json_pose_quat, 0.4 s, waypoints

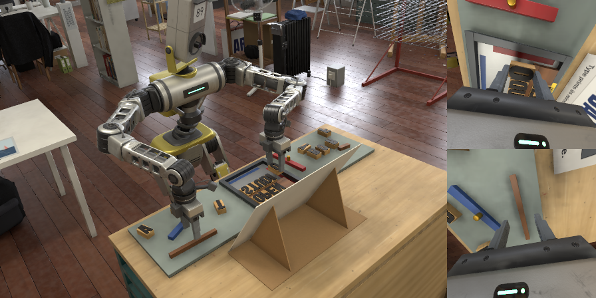R 546 -346 75, 0 1 -100, 100 -4 0, 53. L 470 73 75, -1 1 -100, 100 0 -1, 50. Base. Camera 1405 -774 904, -71 48 -51, 60 79 -10
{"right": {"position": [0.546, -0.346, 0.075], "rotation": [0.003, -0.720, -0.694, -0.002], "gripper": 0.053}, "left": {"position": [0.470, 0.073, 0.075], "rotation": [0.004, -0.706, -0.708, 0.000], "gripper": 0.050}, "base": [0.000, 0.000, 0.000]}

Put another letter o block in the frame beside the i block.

{"right": {"position": [0.547, -0.348, 0.075], "rotation": [0.001, -0.721, -0.693, 0.000], "gripper": 0.026}, "left": {"position": [0.470, 0.073, 0.072], "rotation": [0.004, -0.705, -0.709, 0.001], "gripper": 0.042}, "base": [0.000, 0.000, -0.001]}
